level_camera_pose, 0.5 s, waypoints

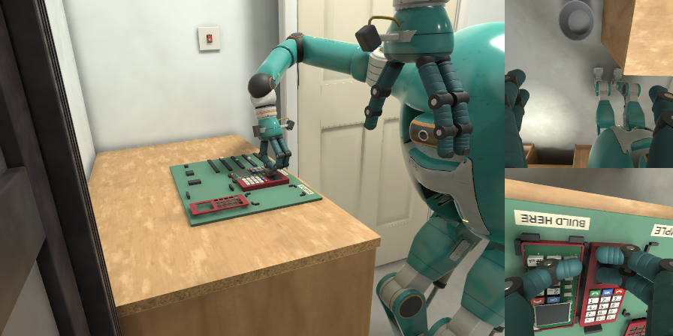R 49 325 890, 12 97 -20, 49 -24 -84, 12, tips 0 -15 130, 12 14 131, -12 14 130. L 198 112 434, 0 100 0, -31 0 95, 126, tips 0 75 145, 12 -74 147, -12 -74 147. Base. Camera 354, -2 33 94, 100 5 0
R512581473512597480549476416012t500500500i500500500m500500500 L549528359500600500469500595126t500500500i500500500m500500500 B500500500

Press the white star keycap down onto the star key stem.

R512578473510597478541476412012t500499500i500501500
